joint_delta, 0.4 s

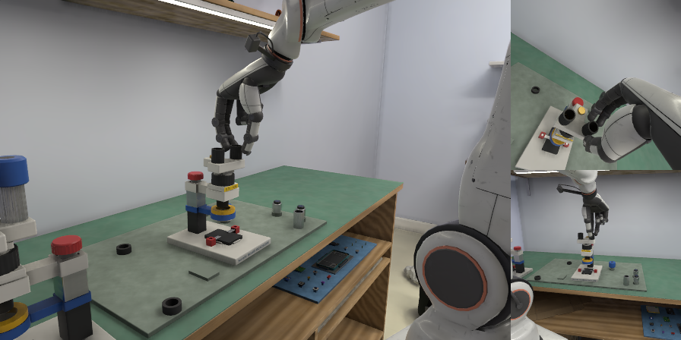R joints 3 -15 111 -1 52 -34, 561 35 247, 6 1 -100, 98 21 6, 30, tips 21 41 176, 34 92 178, 9 92 177, -14 57 94, -30 55 85. Torso joints 328. Base. Camera -117 462 359, 80 -56 -21, -57 -82 1

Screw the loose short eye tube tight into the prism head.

R571558446660637078500t500500500i500500500m500499500r500500500l501500499 B500500500
